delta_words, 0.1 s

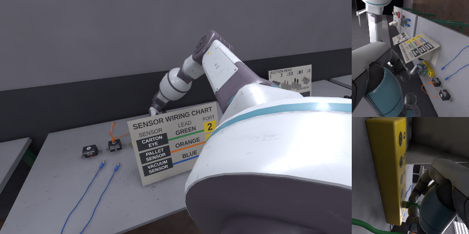R -205 593 565, -77 50 -40, 42 -8 -90, 0, tips 21 45 132, 27 71 137, 9 56 79. L -575 277 64, -6 64 76, -99 6 -13, 15, tips 24 -33 133, 26 -83 135, 9 -54 93. Base. Head -61 39. Camera 648, 0 63 78, 100 0 0

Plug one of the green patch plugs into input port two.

R down 1 tipaway 0t506520489i505479486m500500500 L left 1 away 1 open 1t500501500i500501500m500500500 B500500500
